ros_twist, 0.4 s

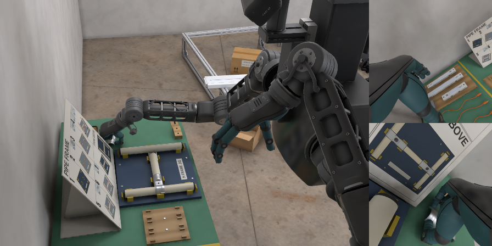R 586 -501 759, -2 -24 -97, 99 -12 0, 15, tips 17 25 107, 18 67 109, 6 43 68, -10 40 60. L 293 245 1296, 0 0 -100, -100 0 0, 96, tips 15 12 123, 21 -106 124, 4 -106 125, -13 -107 122. Base. Camera 544 908 1848, -15 -80 -58, -99 17 2

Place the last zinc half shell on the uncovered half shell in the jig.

right_twist: {linear: {x: -0.017, y: 0.001, z: 0.000}, angular: {x: 0.00, y: 0.00, z: 0.00}}
right_gripper: {position: 0.013}
right_thumb: {thumb_x: 0.000, thumb_y: -0.003, thumb_z: 0.004}
right_index: {index_x: -0.002, index_y: 0.008, index_z: 0.003}
right_middle: {middle_x: 0.000, middle_y: 0.001, middle_z: -0.004}
right_ring: {ring_x: 0.000, ring_y: 0.001, ring_z: -0.003}
left_twist: {linear: {x: 0.000, y: 0.000, z: 0.000}, angular: {x: 0.00, y: 0.00, z: 0.00}}
left_gripper: {position: 0.096}
left_thumb: {thumb_x: 0.000, thumb_y: 0.000, thumb_z: 0.000}
left_index: {index_x: 0.000, index_y: 0.000, index_z: 0.000}
left_middle: {middle_x: 0.000, middle_y: 0.000, middle_z: 0.000}
left_ring: {ring_x: 0.000, ring_y: 0.000, ring_z: 0.000}
cmd_vel: {linear: {x: 0.000, y: 0.000}, angular: {z: 0.000}}
